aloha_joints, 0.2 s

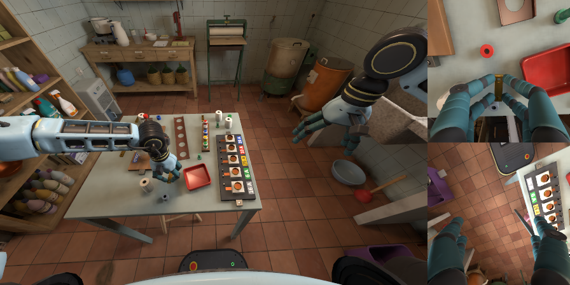R joints 112 77 -91 117 105 -106 -25, 388 -321 255, 0 0 -100, 38 93 0, 112, tips 19 -66 131, 19 66 131, -19 66 131, -19 -66 131. L joints 105 43 -121 116 -89 67 -23, 409 156 51, 0 0 -100, -5 -100 0, 10, tips 18 13 131, 19 -13 131, -19 -14 131, -19 13 131. Torso joints 711. Base. Head -3 49. Camera 131 -4 558, 66 -3 -75, -5 -100 0
[1.840, 0.758, -2.120, 2.025, -1.548, 1.166, -0.410, 0.09, 0.018, 0.013, 0.131, 0.019, -0.013, 0.131, -0.019, -0.014, 0.131, -0.019, 0.013, 0.131, 1.961, 1.341, -1.580, 2.048, 1.825, -1.857, -0.441, 1.00, 0.019, -0.066, 0.131, 0.019, 0.066, 0.131, -0.019, 0.066, 0.131, -0.019, -0.066, 0.131, 0.711, 0.000, 0.000, 0.000, -0.045, 0.852]

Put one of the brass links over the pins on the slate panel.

[1.848, 0.647, -2.083, 1.999, -1.501, 1.176, -0.321, 0.00, 0.018, 0.010, 0.130, 0.019, -0.009, 0.129, -0.019, -0.009, 0.129, -0.019, 0.008, 0.129, 1.961, 1.342, -1.580, 2.048, 1.825, -1.857, -0.442, 1.00, 0.019, -0.066, 0.131, 0.019, 0.066, 0.131, -0.019, 0.066, 0.131, -0.019, -0.066, 0.131, 0.711, 0.000, 0.000, 0.000, -0.045, 0.852]
